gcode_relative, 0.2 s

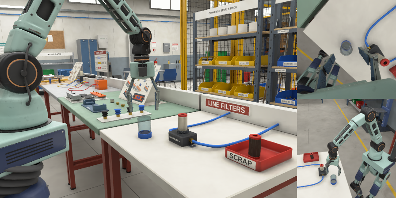R 480 -86 131, 0 -1 -100, 65 -76 1, 92. Base. Camera -289 -665 339, 80 58 -18, 58 -81 -3

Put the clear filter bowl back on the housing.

G91 G1 X-0.3 Y0.6 Z-2.5 A0.2 B0.0 C0.7 S92.2
